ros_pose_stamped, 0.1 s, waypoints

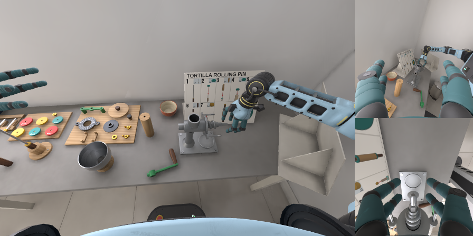R 454 -263 948, -1 15 -99, -100 -2 1, 50, tips 19 -33 131, 19 33 131, -19 33 131, -19 -34 131. L 411 347 1231, 34 -94 -7, -90 -34 26, 112, tips 19 66 131, 19 -66 131, -19 -66 131, -19 66 131. Base. Camera 127 -5 1442, 61 -4 -79, -7 -100 0
right_pose: {position: {x: 0.4536, y: -0.2631, z: 0.9480}, orientation: {x: -0.711, y: 0.700, z: 0.056, w: 0.048}}
right_gripper: {position: 0.0500}
right_thumb: {thumb_x: 0.0186, thumb_y: -0.0333, thumb_z: 0.1311}
right_index: {index_x: 0.0186, index_y: 0.0330, index_z: 0.1308}
right_middle: {middle_x: -0.0186, middle_y: 0.0333, middle_z: 0.1312}
right_ring: {ring_x: -0.0186, ring_y: -0.0335, ring_z: 0.1307}
left_pose: {position: {x: 0.4114, y: 0.3469, z: 1.2311}, orientation: {x: 0.648, y: -0.339, z: 0.502, w: 0.462}}
left_gripper: {position: 0.1117}
left_thumb: {thumb_x: 0.0185, thumb_y: 0.0661, thumb_z: 0.1310}
left_index: {index_x: 0.0186, index_y: -0.0661, index_z: 0.1310}
left_middle: {middle_x: -0.0186, middle_y: -0.0661, middle_z: 0.1310}
left_ring: {ring_x: -0.0186, ring_y: 0.0661, ring_z: 0.1310}
base: {forward: 0.0000, left: 0.0000, turn_left: 0.000}

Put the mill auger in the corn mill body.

right_pose: {position: {x: 0.4560, y: -0.2862, z: 0.9479}, orientation: {x: -0.700, y: 0.696, z: 0.115, w: 0.111}}
right_gripper: {position: 0.0505}
right_thumb: {thumb_x: 0.0186, thumb_y: -0.0334, thumb_z: 0.1311}
right_index: {index_x: 0.0186, index_y: 0.0326, index_z: 0.1306}
right_ring: {ring_x: -0.0186, ring_y: -0.0331, ring_z: 0.1307}
left_pose: {position: {x: 0.4117, y: 0.3478, z: 1.2309}, orientation: {x: 0.648, y: -0.339, z: 0.502, w: 0.461}}
base: {forward: -0.0002, left: -0.0003, turn_left: -0.001}
